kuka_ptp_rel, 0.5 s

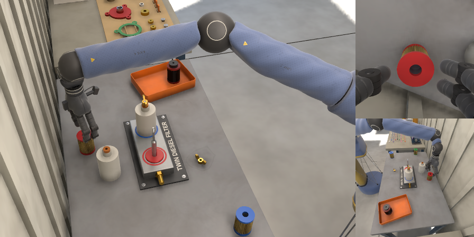R joints -59 137 19 48 -67 48 -9, 844 -824 78, -1 1 -100, -16 99 1, 65, tips 0 -45 177, 15 43 178, -15 43 178. Torso joints 534. Base. Camera 1035 263 1164, -33 -63 -70, -89 46 1

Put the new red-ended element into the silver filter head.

PTP_REL {A1 -1.06, A2 -0.69, A3 1.10, A4 0.69, A5 0.98, A6 -1.33, A7 2.15}
GRIP(35.2)
SET_thumb({thumb_x 0.0, thumb_y 14.3, thumb_z 0.0})
SET_index({index_x 0.0, index_y -14.0, index_z 0.0})
SET_middle({middle_x 0.0, middle_y -13.4, middle_z 0.0})
